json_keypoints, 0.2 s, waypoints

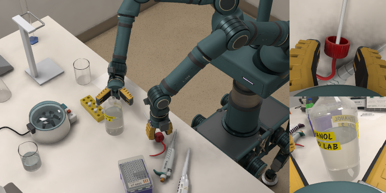R 693 -162 996, 68 73 0, 73 -68 0, 87. L 638 39 946, 0 0 -100, -94 35 0, 46. Camera 1452 915 2375, -45 -53 -72, -75 66 -2
{"right": {"points": [611.7, -249.6, 996.3, 654.3, -125.3, 996.4, 732.7, -198.1, 996.5]}, "left": {"points": [638.2, 38.9, 1066.3, 607.3, 50.8, 946.3, 669.0, 27.8, 946.2]}}

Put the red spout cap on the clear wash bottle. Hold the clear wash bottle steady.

{"right": {"points": [644.4, -213.5, 996.9, 687.3, -89.3, 996.8, 765.4, -162.4, 997.1]}, "left": {"points": [639.3, 39.1, 1039.0, 609.3, 50.3, 919.0, 669.9, 28.3, 919.1]}}
